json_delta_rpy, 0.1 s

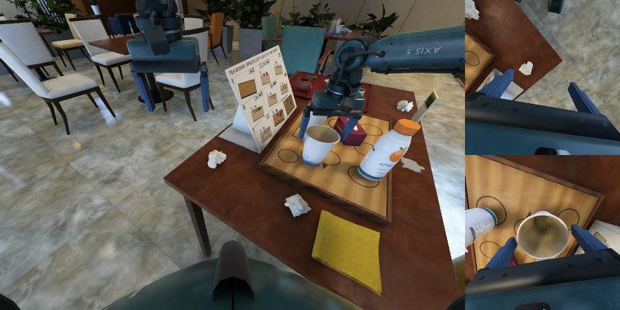R 524 -264 878, -1 -1 -100, 8 100 -1, 110. L 461 119 1003, 1 1 -100, 0 100 1, 110. Base. Head 0 43. Camera 112 0 1178, 73 0 -68, 0 -100 0

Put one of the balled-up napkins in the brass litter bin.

{"right": {"position": {"x": -0.7, "y": -0.1, "z": -2.8}}}
